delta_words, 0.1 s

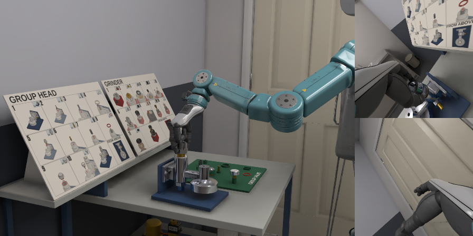R 793 122 1955, -94 1 34, 31 -32 89, 96, tips 15 -12 123, 21 106 124, 4 106 125. L 14 324 1218, 0 100 0, 63 0 77, 21, tips 16 -21 124, 15 -69 125, 6 -45 63. Base. Camera 485, 0 19 98, 100 -1 0

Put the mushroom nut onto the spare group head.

R right 0 L down 6 away 1 tipaway 0 close 16t501489498i502511498m500500500 B500500500
